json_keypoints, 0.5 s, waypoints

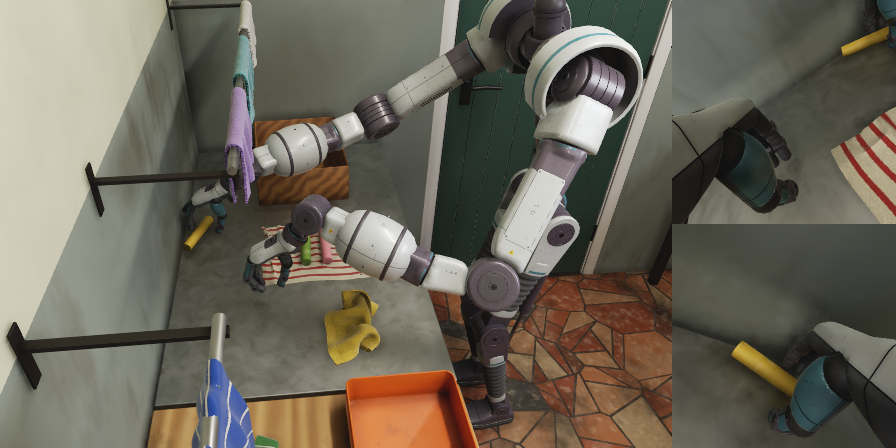R 927 -106 829, 6 -2 -100, 95 -29 6, 67, tips 22 29 153, 30 115 155, 6 117 155. L 735 218 878, -1 0 -100, -100 -1 1, 29, tips 21 -33 153, 30 -83 154, 6 -83 154. Base. Camera 666 1351 1913, -7 -79 -60, -100 10 -1
{"right": {"points": [919.4, -103.5, 949.1, 885.5, -93.3, 826.5, 968.0, -118.8, 832.1], "thumb": [21.8, 29.1, 153.4], "index": [29.8, 115.2, 155.1], "middle": [5.9, 116.9, 154.6]}, "left": {"points": [736.7, 217.2, 997.5, 710.3, 217.6, 877.9, 759.7, 217.8, 877.2], "thumb": [21.4, -33.2, 153.0], "index": [29.7, -83.1, 154.5], "middle": [6.3, -82.9, 154.1]}, "base": [0.0, 0.0, 0.000]}

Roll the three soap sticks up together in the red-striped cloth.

{"right": {"points": [923.9, -96.6, 947.3, 888.5, -86.1, 826.0, 966.5, -110.1, 828.7], "thumb": [21.7, 31.9, 153.3], "index": [29.7, 115.5, 155.0], "middle": [5.9, 112.9, 154.6]}, "left": {"points": [737.0, 218.4, 996.2, 710.9, 218.6, 876.4, 760.8, 218.8, 876.0], "thumb": [21.5, -32.9, 153.0], "index": [29.7, -83.6, 154.5], "middle": [6.3, -83.2, 154.1]}, "base": [0.1, 0.1, 0.000]}
